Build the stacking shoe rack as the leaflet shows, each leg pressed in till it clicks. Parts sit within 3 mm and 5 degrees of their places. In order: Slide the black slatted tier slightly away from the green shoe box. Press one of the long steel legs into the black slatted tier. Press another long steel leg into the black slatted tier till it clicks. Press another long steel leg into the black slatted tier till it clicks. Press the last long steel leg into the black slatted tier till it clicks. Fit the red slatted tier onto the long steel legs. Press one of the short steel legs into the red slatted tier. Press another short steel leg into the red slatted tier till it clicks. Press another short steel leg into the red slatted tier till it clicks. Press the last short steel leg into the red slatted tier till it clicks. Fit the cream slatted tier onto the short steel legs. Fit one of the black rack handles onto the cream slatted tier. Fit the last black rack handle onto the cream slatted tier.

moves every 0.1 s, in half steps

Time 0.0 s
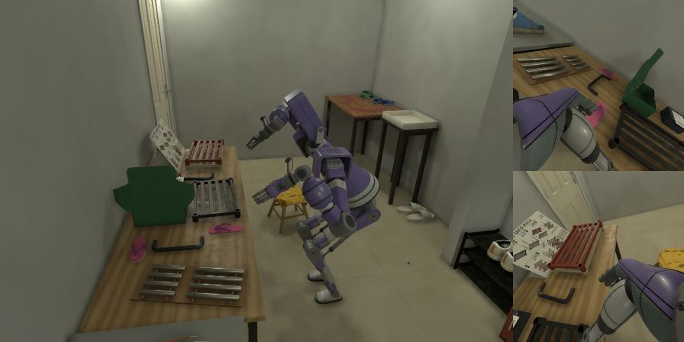C526 R486684711429562466487535593096t515488623i521606624m504606625r487607622e548644772 L505692584451557566568477570096t515512623i521394624m504394625r487393622e592714545

Lr500501500
L483506503500504503500t500494501i500506501m500506500r500506500
L456514506504512505500t500489501i500511501m500512500r500512500
L429524510506520509500t500488501i500512501m500512500r500512500
L408532515506526512500t500497500i500504500m500499500r500506500
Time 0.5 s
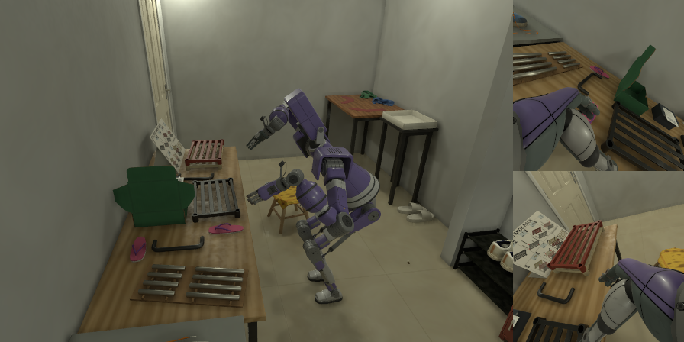C526 R486684711429562466487535593096t515488623i521606624m504606625r487607622e548644772 L495696586456553572576479562079t515501624i521406626m504405625r488406622e589715545

L400532529499528512500t500481501i500509501m500504500r500505500e441502507
L399528548489526512500t500497500i500502500r500503500e417500512
L409520565479522512500t500498500i500502500m500505500r500503500e404502520
L424512574473518510500t500498500i500501500m500502500e402504530
L433508580467516508500t501472497i500514500m500508500
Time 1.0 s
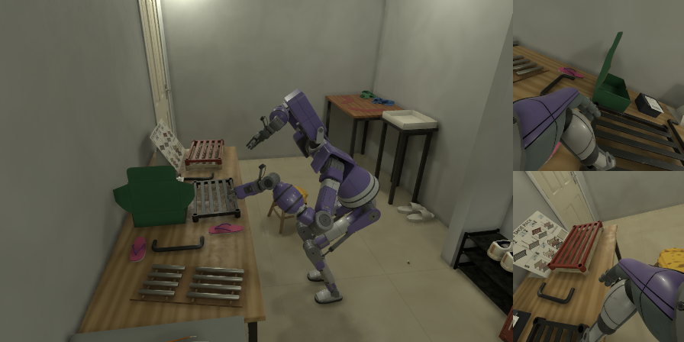C526 R486684711429562466487535593096t515488623i521606624m504606625r487607622e548644772 L473702599466559573588492547070t515494625i521410626m504408625r488409622e568715549

L435508584465516507500t500502499i500500499m500502500
L431514588463516503500i500496499
L428520589465518497500
L427528588467518491500t500507500
L427534583471518486500
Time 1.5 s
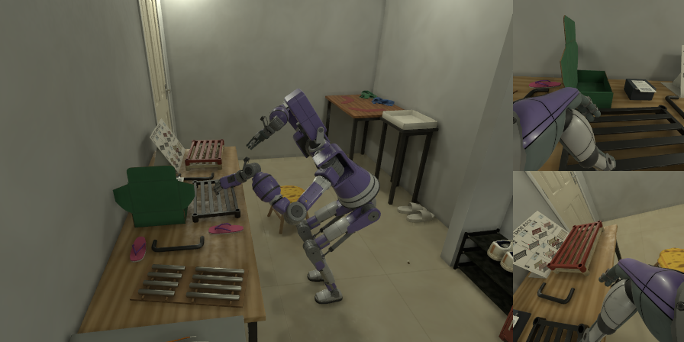C526 R486684711429562466487535593096t515488623i521606624m504606625r487607622e548644772 L454708623480581554595503531070t515496624i521410625m504410625r488409622e541712565

L431532586470516483500
L436526589469516485500
L442526591468514489500
L447532590467512494500
L464542563477508498500
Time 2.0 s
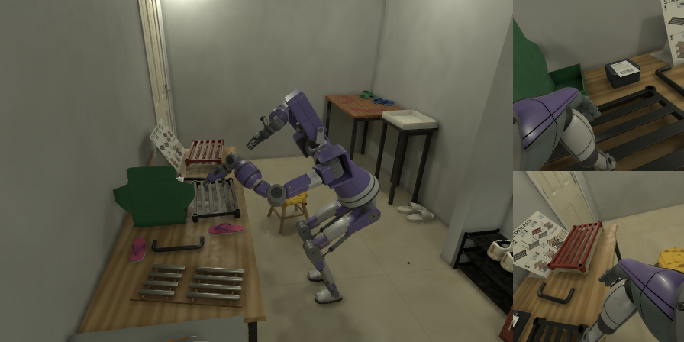C526 R486684711429562466487535593096t515488623i521606624m504606625r487607622e548644772 L439717645495595531598499518071t515496624i521410625m504410625r488409622e521702589

L485552531
L497546508497500500500
hold
L500504500
hold
hold
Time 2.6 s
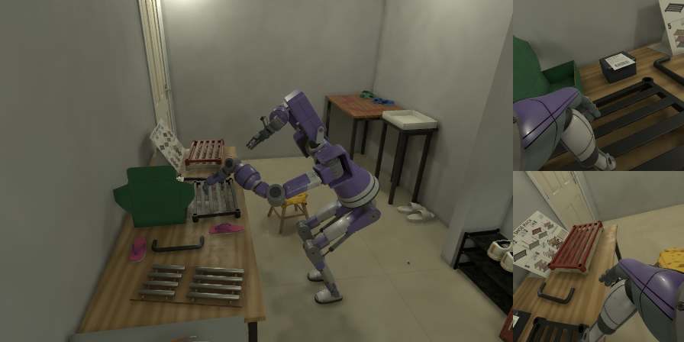C526 R486684711429562466487535593096t515488623i521606624m504606625r487607622e548644772 L438724646495596528599500517071t515496624i521410625m504410625r488409622e521704593

L500506500
L500516500e504504495
L500528500e505508494
L501534498
L502532501
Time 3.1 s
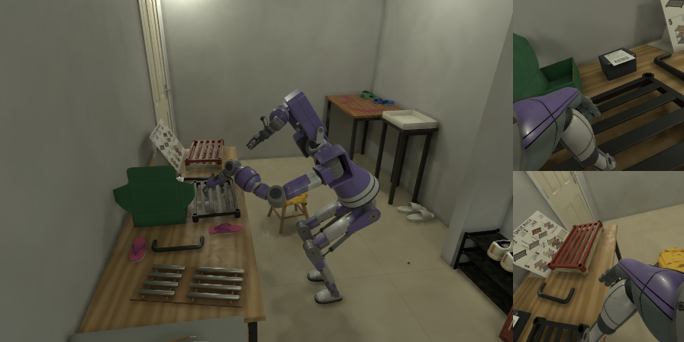C526 R486684711429562466487535593096t515488623i521606624m504606625r487607622e548644772 L438728646495596528598500517071t515496624i521410625m504410625r488409622e522706592

L502526501
L500516500
hold
hold
Li500501500
Lt500495500i500506500m500505500r500505500
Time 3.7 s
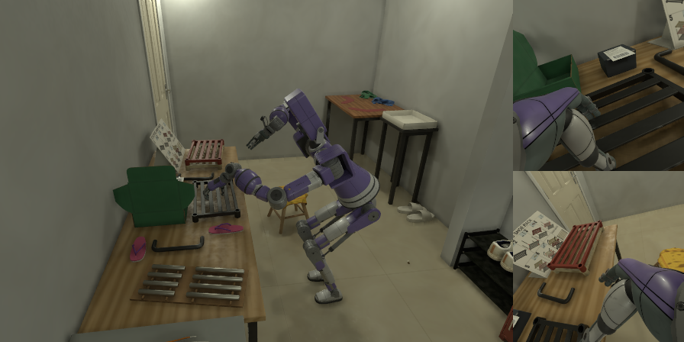C526 R486684711429562466487535593096t515488623i521606624m504606625r487607622e548644772 L438732646494596528598501517070t515496624i521410625m504410625r488410622e522708592

hold
Li500501500m499500500r500505500
Lt500496500r500499500
Lt500499500i500502500m500501500r500501500
L500504500t501487499i500510500m500505499r500502500
Lt501476497i500517499m500509499r500504500
Lt502468495i499519499m500510499r500505500
Lr500505500
Lt502468494i499520498m500511499r500505500
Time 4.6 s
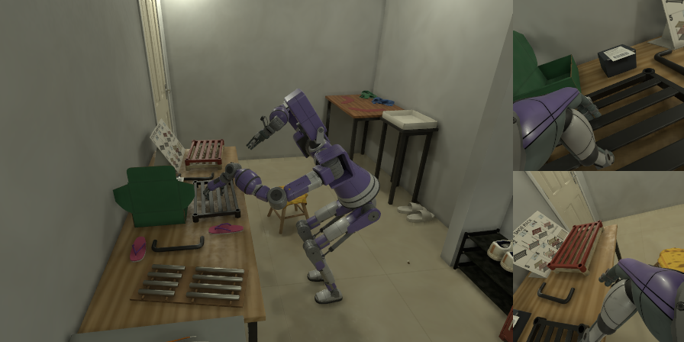C526 R486684711429562466487535593096t515488623i521606624m504606625r487607622e548644772 L438732646494596528599501517060t515489625i521414625m504414625r487414622e522708592

Lm500512499
hold
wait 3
L505502506
L509500514
L514500522
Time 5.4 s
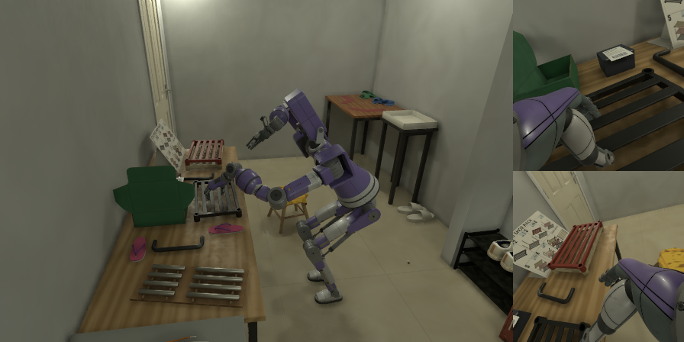C526 R486684711429562466487535593096t515488623i521606624m504606625r487607622e548644772 L439732648495596528598500517060t515489625i521415625m504414625r487414622e522708593

L516498526
L516500529
L516500526
L514502522
L510504517
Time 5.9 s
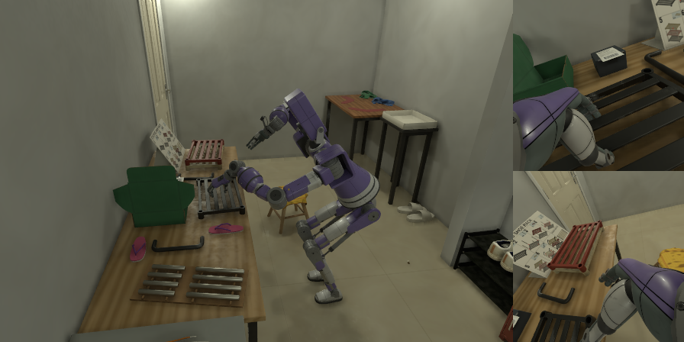C526 R486684711429562466487535593096t515488623i521606624m504606625r487607622e548644772 L443732654494596528598501517060t515489625i521415625m504414625r487414622e522709595

hold
L502504504
hold
hold
L503502500t500475496i500515499m500508499
L503500500t500492500i500505500m500503500r500501500
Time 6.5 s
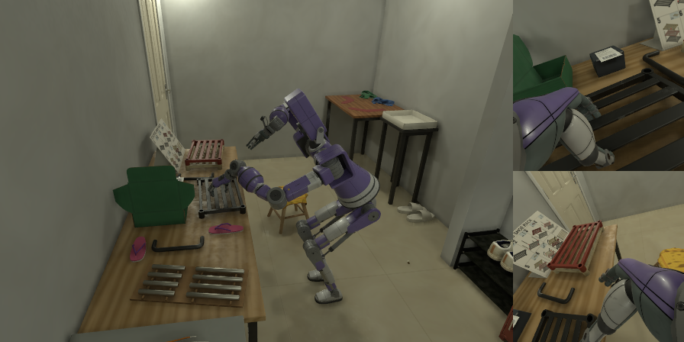C526 R486684711429562466487535593096t515488623i521606624m504606625r487607622e548644772 L443732655495596528599500517060t516490625i521414625m504414625r487414622e522710596

Lt500501500i500499500m500499500r500499500
Lt500501500i500499500r500498500
Lt500501500i500498500m500498500r500498500
L500500500t500502500i500498500m500497500r500497500
L500496500t500505500i500496500m500495500r500496500
L500488500m500495500r500498500
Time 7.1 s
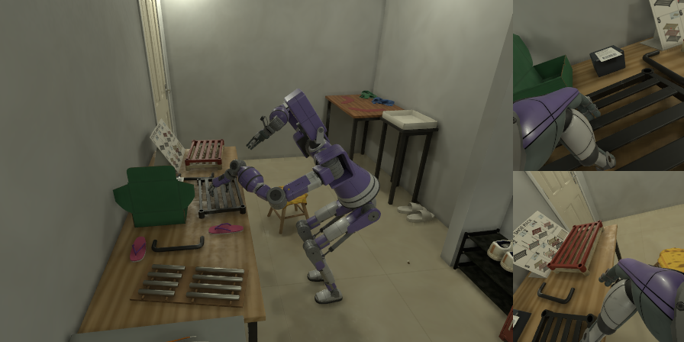C526 R486684711429562466487535593096t515488623i521606624m504606625r487607622e548644772 L444732655495596528598500517070t516495625i521409625m504410626r487409622e522710595

L500480500t500503500i500499500r501500500
L500470500i500502500m500501500
L504456501500502500500t499500500m500503500r500501500
L512448501499506502500
L534456505498518503500e502484477
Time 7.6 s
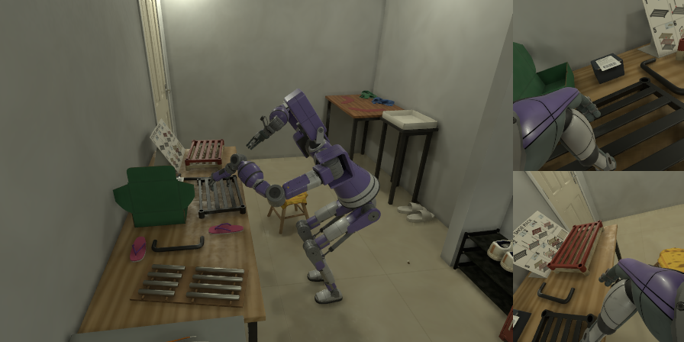C526 R486684711429562466487535593096t515488623i521606624m504606625r487607622e548644772 L445722655495596528599501514071t515496625i521411625m504410626r487410622e521706595

L555468505496532505500
L568480505495538504500t500499500
L571484507495538504500
L570482509495538504500
L570482509495538504500
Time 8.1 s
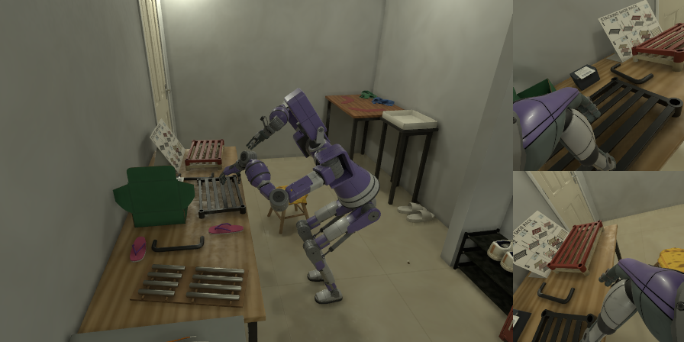C526 R486684711429562466487535593096t515488623i521606624m504606625r487607622e548644772 L461716657499597525599505484070t515496625i521411625m504411626r487410622e524706586

L571482507495538504500
L570484509496538502500
L570482509495538504500
L571482507495538504500e508490476
L569482508495538504500
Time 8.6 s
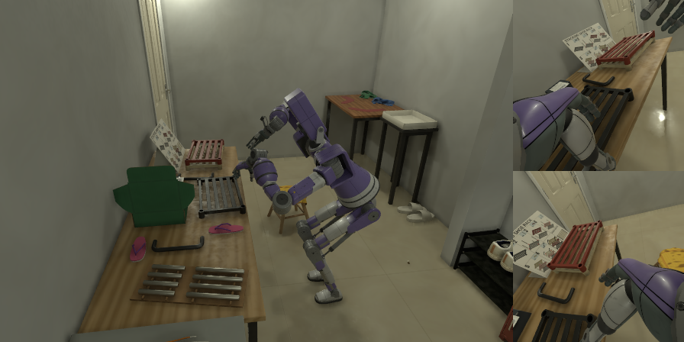C526 R486684711429562466487535593096t515488623i521606624m504606625r487607622e548644772 L482711659503598519585508449070t515496625i521411625m504411626r487410622e527706579

L566484508495536504500
L557486507496532502500
L542490503497524500500
L520494502
L506498502500504500500
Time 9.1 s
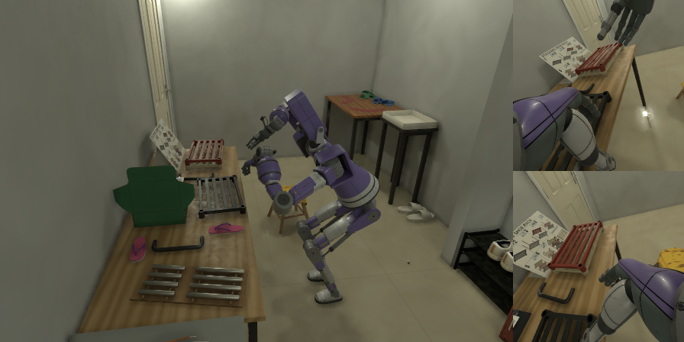C526 R486684711429562466487535593096t515488623i521606624m504606625r487607622e548644772 L493709660504599516573508432070t515496625i521411625m504411626r487410622e528705577

hold
hold
L500500500
R500494500e507484497 L500494500
R500482500e514464495 L500482500e501486506
R503468500e519446494 L500468500e504474508
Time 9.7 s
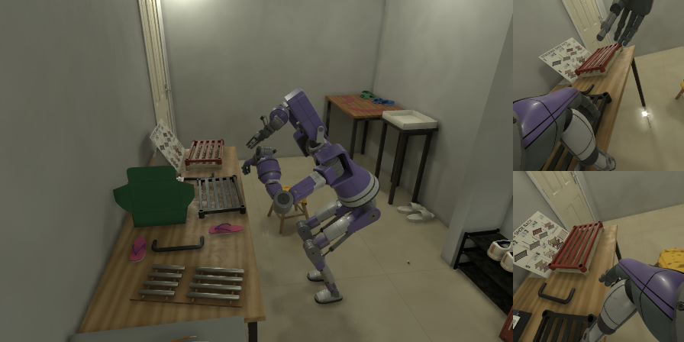C526 R486682711429562466487535593096t515488623i521606624m504606625r487607622e549641771 L493707660505599516572508431070t515496625i521411625m504411626r487410622e528703577

R503458500e520436492 L502460501e507464507
R502452501e521432491 L500452500e505458506
R500448500500500500500e521434491 L500448500e501456508
R500450500e519440491 L500450500e503456507
R500456500e515444493 L500456500499500502500e504460505
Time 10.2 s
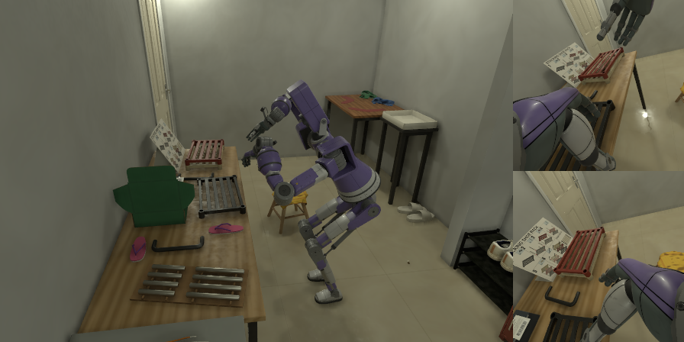C526 R487669711429562466487535593096t515488623i521606624m504606625r487607622e555624769 L493694660505599516572508432070t515496625i521411625m504411626r487410622e529693579

R500460500e512448494 L500460500e505462504
R500460500e510448493 L500460500e506460502
R500462500e510450493 L500460500e506460502
R500460500e510448493 L500460500e506462502
R500460500e510448493 L500460500e505460504
